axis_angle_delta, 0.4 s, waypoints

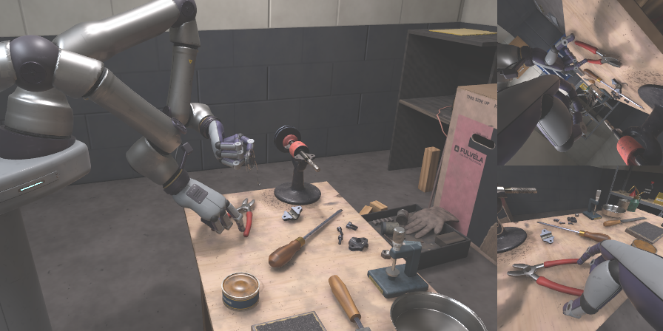R 366 401 22, -8 45 -89, 100 9 -4, 51, tips 17 1 137, 27 101 138, 5 36 99, -11 31 88. L 335 564 148, 93 37 0, -35 89 28, 0, tips 17 -42 112, 24 -57 114, 6 -33 84, -11 -29 74. Camera 970 -212 558, -59 70 -41, 76 64 -1

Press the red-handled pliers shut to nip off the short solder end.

right position: 0.4 0.8 1.2; rotation: -0.01 -0.02 1.00 2.7; gripper: 7.0; thumb: 0.0 -1.2 -0.1; index: 0.1 1.2 0.0; middle: 0.0 0.0 -0.1; ring: 0.0 0.0 -0.1
left position: 0.5 -0.9 -1.2; rotation: -0.30 0.16 0.94 0.5; thumb: 0.1 -0.1 -0.1; index: 0.0 0.4 -0.4; middle: 0.0 0.0 0.0; ring: 0.0 0.0 0.0
